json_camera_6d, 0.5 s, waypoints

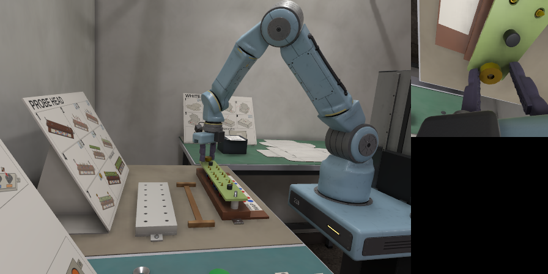R 19 68 979, -6 98 17, -69 8 -72, 37. Base. Camera 306, 7 -98 -17
{"arm": {"position": [0.019, 0.068, 0.979], "rotation": [0.722, 0.163, -0.673, -0.689, 0.079, -0.720], "gripper": 0.037}, "base": [0.000, 0.000, 0.000]}

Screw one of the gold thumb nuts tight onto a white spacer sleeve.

{"arm": {"position": [0.005, 0.065, 0.986], "rotation": [0.985, 0.036, 0.168, 0.159, 0.177, -0.971], "gripper": 0.040}, "base": [0.000, 0.000, 0.000]}
